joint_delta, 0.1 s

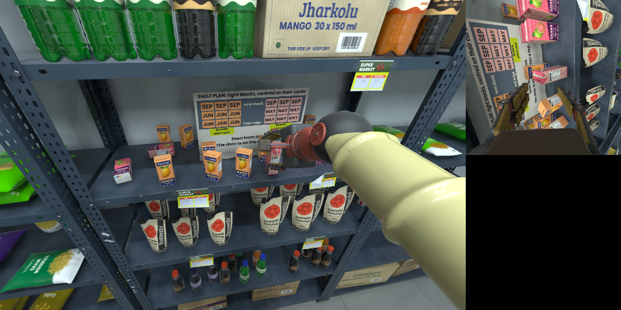R joints 7 -32 10 112 13 35 79, 511 -20 114, 82 3 -56, -57 5 -82, 68. Torso joints 38. Base. Head -10 32. Camera 60 176 401, 83 -15 -53, -17 -98 0

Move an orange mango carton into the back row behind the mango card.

R447496499502445497482500 B500500500 E500501
